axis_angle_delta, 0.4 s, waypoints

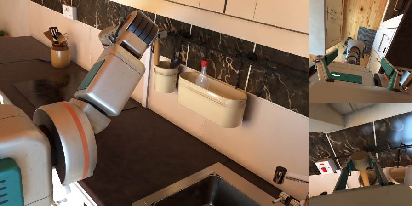R 470 -914 473, 10 -99 -1, -99 -10 0, 51. L 339 -49 450, 0 0 -100, 0 -100 0, 144. Camera -613 28 784, 68 -60 -41, -63 -77 9

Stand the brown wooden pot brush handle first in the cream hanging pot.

right position: 0.0 -3.3 -0.9; rotation: 0.98 0.06 0.19 3.0; gripper: 4.1
left position: 0.0 0.0 0.0
